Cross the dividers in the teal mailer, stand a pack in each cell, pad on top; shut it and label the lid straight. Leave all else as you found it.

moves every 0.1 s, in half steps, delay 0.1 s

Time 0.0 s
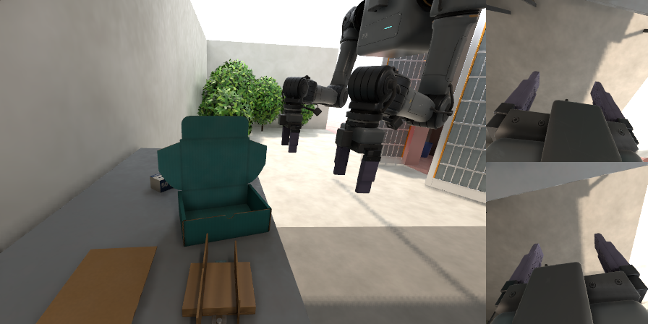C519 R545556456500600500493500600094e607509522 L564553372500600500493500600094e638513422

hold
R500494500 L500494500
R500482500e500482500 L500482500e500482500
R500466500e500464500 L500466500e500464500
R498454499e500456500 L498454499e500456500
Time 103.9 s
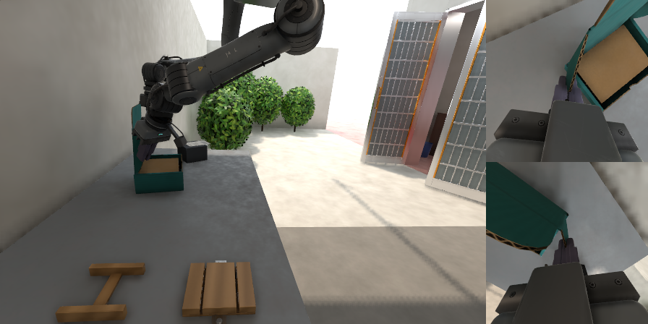C519 R408548480488599490416496554002e480474540 L425558417451584524548503587006e527469385

R523504484493552507500 L510506528502446511500
R523506484493550507500 L510506528502448511500
R521506483490550508500 L507508529502450511500
R518506484490546508500 L504508527504452512500
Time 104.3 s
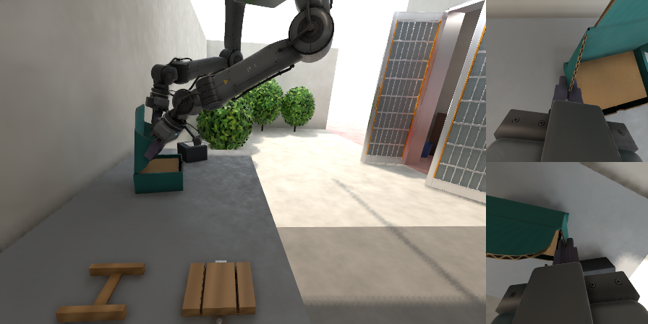C519 R413549478479597491445496583002e485473545 L427559422439579504510503599006e538472399

R517506482490542508500 L505506525504454512500
R513506485491538506500 L503506521503462509500
R512506486492530509500 L500506517500470510500
R516512494492516516500 L504512512498484518500
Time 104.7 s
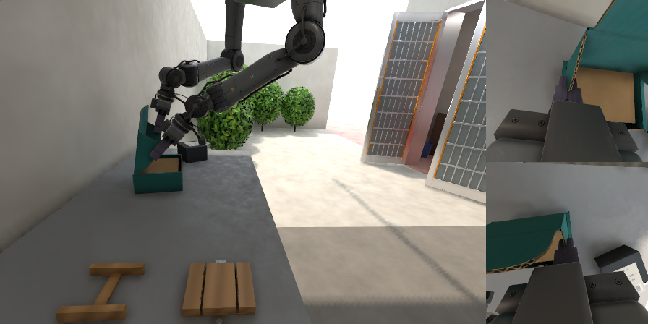C519 R416550475471595493473499596002e486473547 L428560427434574486478500598006e539474414

R523518501492504526500 L509518508494494527500
R527522504491500530500 L514522507491500530500
R525522505492498529500 L513522506492502529500
R522522503494498527500 L509520504492502529500
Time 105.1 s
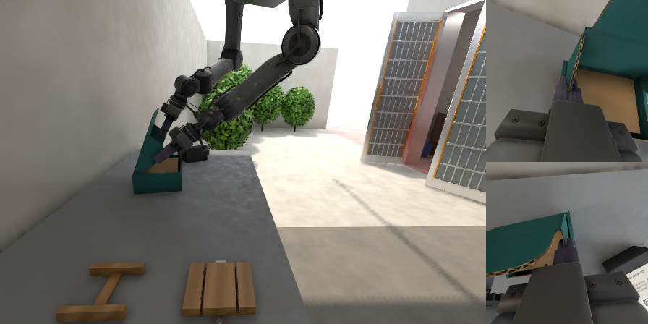C519 R420553475452587488478501598002e485472553 L430564428422559479474499596006e538474420

R519522504493498524500 L509518504494500527500
R515518503495500518500 L507516505495500521500
R511512502497500512522 L502512504495500514500
R506508499498500506500 L501506503
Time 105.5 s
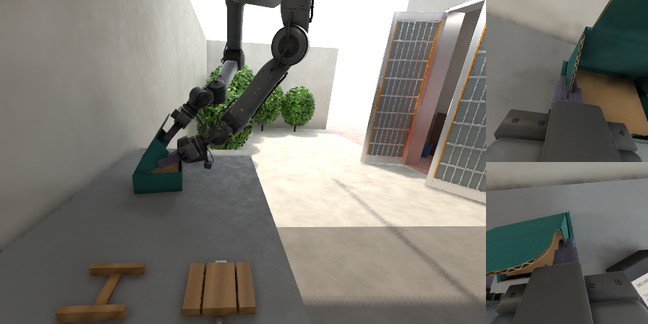C519 R424558476436576484477501597002e489472553 L432567428412541477474499597006e530474427

hold
R501500498
L500500500
hold
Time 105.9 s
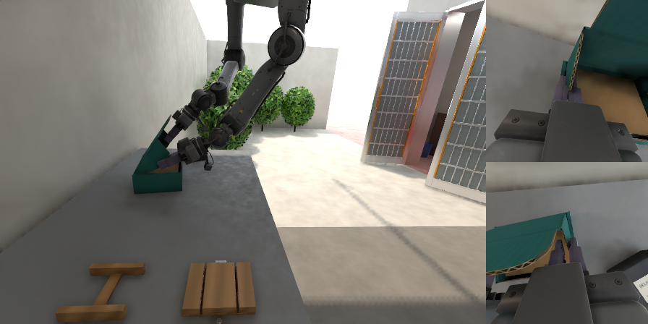C519 R424558476436575484477501597024e489472553 L432568429412541477474499597006e530474427

R502498501
R518480505
R535460509
R543450512501498498500
